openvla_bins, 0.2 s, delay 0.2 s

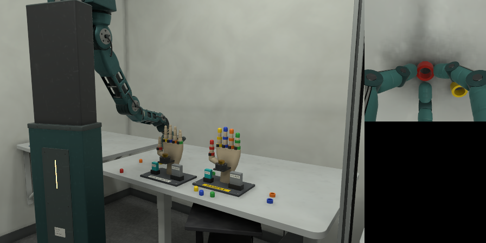R -76 212 1685, 1 99 14, -79 9 -61, 22, tips 0 -21 152, 18 10 152, -14 8 151. Base. Camera 459, 0 -99 -14

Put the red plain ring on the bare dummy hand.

132 104 105 119 154 129 11 128 129 127 127 127 127 128 128 128 128 128 128
